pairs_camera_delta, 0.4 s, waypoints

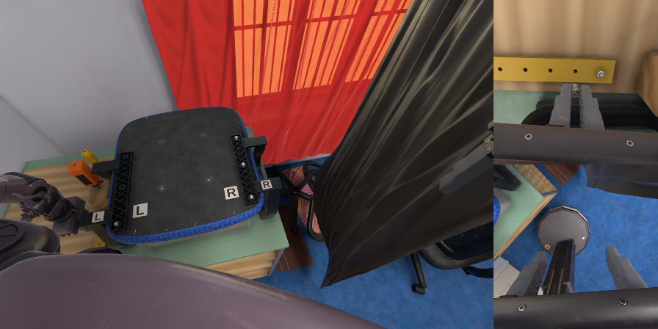R 288 37 265, 0 57 82, 89 37 -25, 69. L -544 213 768, 5 56 83, -16 -81 56, 10. Base. Head 17 55. Camera 846, 0 -57 -82

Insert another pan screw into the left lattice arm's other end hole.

R: position x=+0 y=+0 z=+0 rotation rx=+0.0 ry=-0.1 rz=+0.1 | L: position x=+3 y=-86 z=-117 rotation rx=+0.0 ry=+0.7 rz=+0.2 grip=-3 | base forward=+0 left=+0 turn_left=+0.0
